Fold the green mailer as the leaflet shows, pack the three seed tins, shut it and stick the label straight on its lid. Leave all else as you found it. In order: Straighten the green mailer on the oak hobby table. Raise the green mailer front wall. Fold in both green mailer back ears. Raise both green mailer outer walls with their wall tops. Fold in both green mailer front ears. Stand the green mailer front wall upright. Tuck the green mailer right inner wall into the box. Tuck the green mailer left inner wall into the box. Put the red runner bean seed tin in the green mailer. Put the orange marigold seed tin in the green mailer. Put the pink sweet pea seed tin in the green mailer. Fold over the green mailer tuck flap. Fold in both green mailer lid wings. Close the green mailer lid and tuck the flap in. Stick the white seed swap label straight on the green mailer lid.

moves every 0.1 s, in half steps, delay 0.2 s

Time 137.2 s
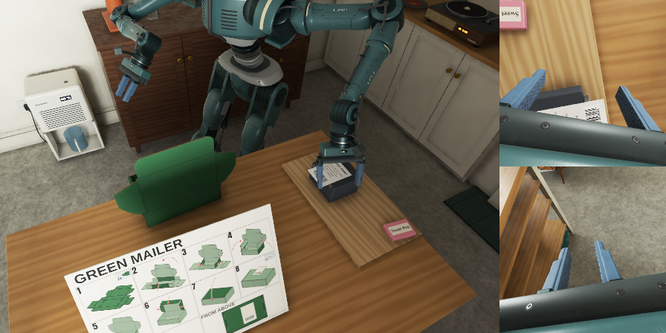C548 R393686496451571448427500569034e379657587 L574691405509592462401505491100e597600483

L600508462497486504500
L602508462497486504500
L600508462499486504500
L600508462499486504500
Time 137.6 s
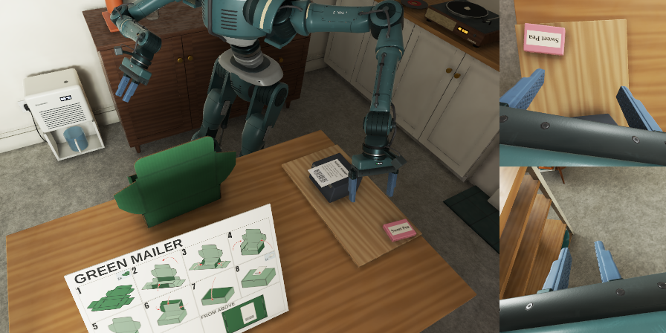C548 R393686496451571448427500569034e379657587 L596693396510592461402503480103e597603482

L593508464498488502500
L560504478498492500500
hold
hold
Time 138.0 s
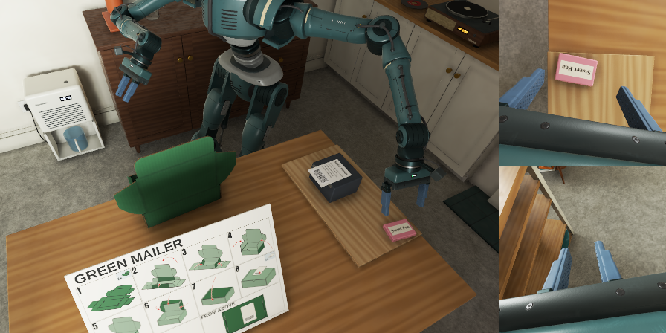C548 R393686496451571448427500569034e379657587 L616694388512591461404500471103e596611476

L500498500
L502506498500500500497
L505536497
L505566495
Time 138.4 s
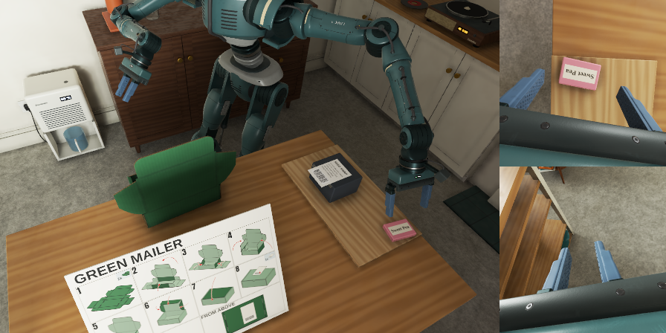C548 R393686496451571448427500569034e379657587 L617694388512591461404500471103e595612475

L504572491
L502560488
L502552488
L502544488
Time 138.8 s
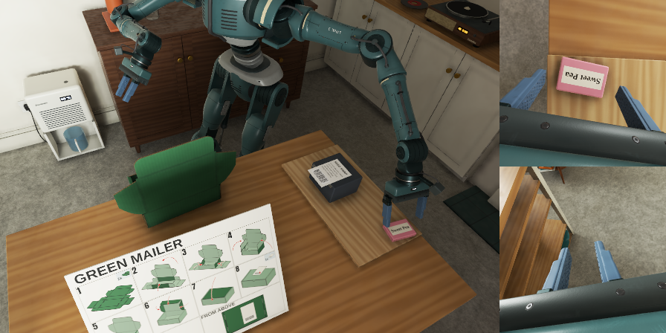C548 R393686495451571448427500569034e379657587 L618707386512592461404500471100e592617470

L502526492
hold
L502500500
L502500500500500500472
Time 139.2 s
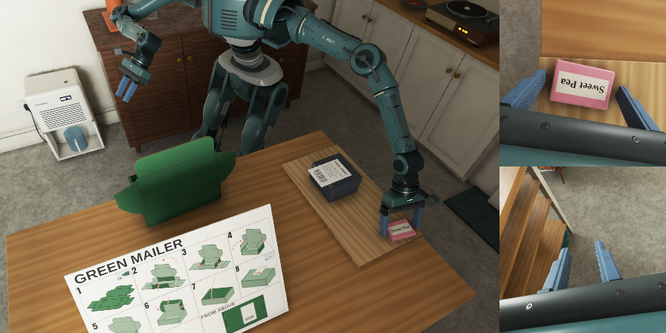C548 R393686495451571448427500569034e379657587 L619714384512591461404500471100e586623463

hold
hold
hold
hold
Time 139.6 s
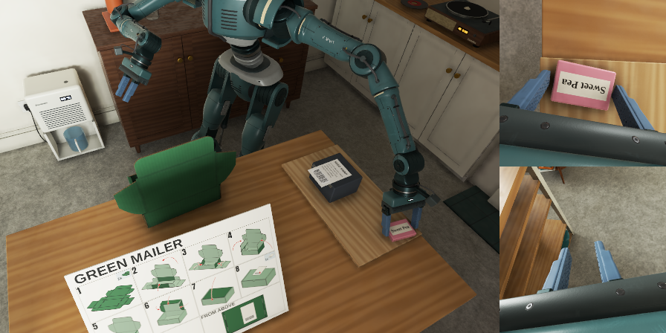C548 R393686496451571448427500569034e379657587 L619714385512591461404500471084e586623463

hold
L500500500500500500493
L500500500500500500504
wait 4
L500456502
L500412502
L502388502
